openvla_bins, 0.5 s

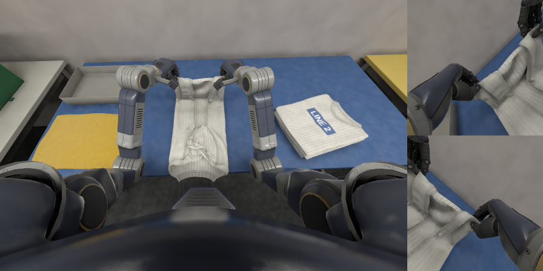R 90 -245 595, -10 7 99, -23 -97 5, 0, tips 19 48 120, 21 64 127, 3 60 126, -13 54 122, -27 55 109. L -128 -250 598, 13 8 99, -28 96 -4, 0, tips 21 -50 121, 22 -62 127, 5 -47 122, -12 -49 122, -27 -51 110. Base. Head 0 62. Camera 601, 0 -47 -88

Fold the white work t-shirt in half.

128 128 128 128 128 128 1 128 128 128 128 128 128 128 128 128 128 128 128 128 128 128 128 128 128 128 128 128 0 128 128 128 128 128 128 128 128 128 128 128 128 128 128 128 19 129 128 128 128
